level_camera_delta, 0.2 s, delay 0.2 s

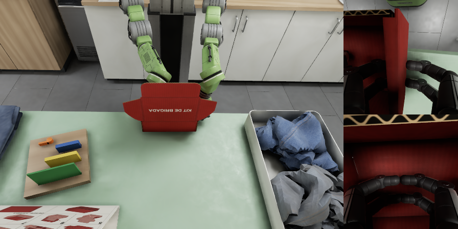R -33 795 609, 0 100 -1, 100 0 1, 0, tips 18 -8 125, 18 7 125, -18 6 125, -18 -7 125. L 118 776 611, -19 98 -1, 98 19 1, 14, tips 18 15 127, 18 -15 127, -18 -14 129, -18 15 128. Base. Camera 1590, 2 78 62, 100 -3 0

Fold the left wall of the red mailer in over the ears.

R499512504501500500504t500498504i500503504m500503503r500498503 L503497500500501513486t500496498i500510495m500513492r500486493 B500500500
